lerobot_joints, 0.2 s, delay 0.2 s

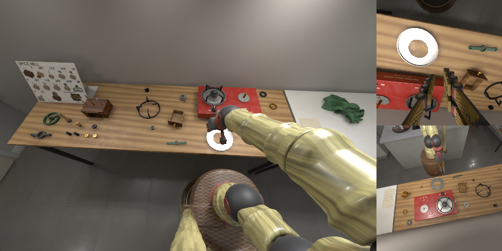R joints -13 -30 34 131 -1 24 2, 384 82 222, 34 7 -94, -20 98 0, 21. Torso joints 253. Base. Camera 37 195 876, 47 2 -88, 5 -100 0
{"j1.pos": -13.2, "j2.pos": -30.0, "j3.pos": 34.1, "j4.pos": 131.3, "j5.pos": -1.0, "j6.pos": 24.2, "j7.pos": 2.3, "grip.pos": 16, "t1.pos": 253.3, "forward.pos": 0.0, "left.pos": 0.0, "turn_left.pos": 0.0}

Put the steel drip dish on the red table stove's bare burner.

{"j1.pos": -12.9, "j2.pos": -30.1, "j3.pos": 34.0, "j4.pos": 131.3, "j5.pos": -0.4, "j6.pos": 24.4, "j7.pos": 1.0, "grip.pos": 16, "t1.pos": 217.7, "forward.pos": 0.1, "left.pos": 0.0, "turn_left.pos": 0.0}
